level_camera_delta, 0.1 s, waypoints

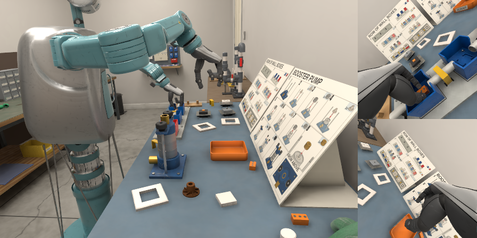R 100 149 815, 0 100 0, 98 0 22, 33, tips 15 13 124, 15 80 125, 6 44 74. L -33 341 1213, -1 100 -2, -99 0 11, 6, tips 15 -31 125, 16 -60 126, 7 -44 69. Base. Camera 382, -2 31 95, 100 7 0

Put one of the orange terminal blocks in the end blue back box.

R500500500500501500500t500500500m500500500 L500500500500500500494t500498500i500502500m500500500 B500499500
